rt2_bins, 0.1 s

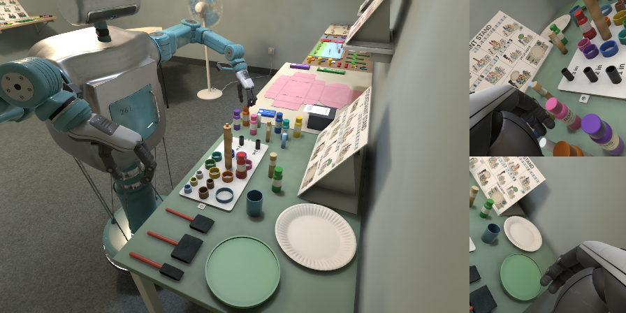R 486 -333 1074, 0 0 -100, 92 38 0, 41, tips 15 19 124, 21 75 126, 4 75 125. L 390 419 885, 0 0 -100, -89 46 0, 43, tips 15 -18 124, 21 -76 126, 4 -77 125. Base. Camera 854 -592 1419, -37 71 -61, 89 45 -1

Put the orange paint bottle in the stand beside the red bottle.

0 128 128 128 128 128 128 146 128 128 128 128 128 128 128 128 128 129 130 123 128 128 128 157 128 124 128 128 133 128 128 131 128 128 128 128
